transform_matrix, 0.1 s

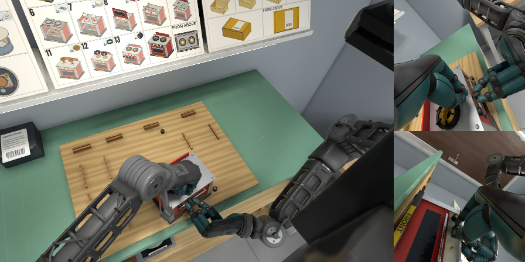R 315 32 108, 98 21 3, -21 96 20, 3, tips 14 32 125, 16 57 127, 7 44 68, -10 42 60. L 350 32 140, 1 -5 -100, -11 99 -5, 0, tips 15 -41 123, 23 -48 125, 6 -49 124, -10 -42 58. Base. Camera 113 222 798, 48 -39 -79, -55 -83 9
right matrix: -0.015 -0.214 0.977 0.315 0.206 0.955 0.213 0.032 -0.978 0.204 0.030 0.108; gripper: 0.003; thumb: 0.014 0.032 0.125; index: 0.016 0.057 0.127; middle: 0.007 0.044 0.068; ring: -0.010 0.042 0.060
left matrix: -0.994 -0.108 0.012 0.350 -0.108 0.993 -0.050 0.032 -0.007 -0.051 -0.999 0.140; gripper: 0.000; thumb: 0.015 -0.041 0.123; index: 0.023 -0.048 0.125; middle: 0.006 -0.049 0.124; ring: -0.010 -0.042 0.058
base: 0.000 0.000 0.000

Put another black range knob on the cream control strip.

right matrix: -0.020 -0.213 0.977 0.318 0.205 0.955 0.213 0.030 -0.979 0.204 0.025 0.107; gripper: 0.000; thumb: 0.015 0.040 0.123; index: 0.017 0.049 0.124
left matrix: -0.994 -0.108 0.009 0.349 -0.108 0.993 -0.053 0.031 -0.003 -0.053 -0.999 0.127; thumb: 0.015 -0.047 0.122; index: 0.023 -0.047 0.124; middle: 0.006 -0.047 0.123
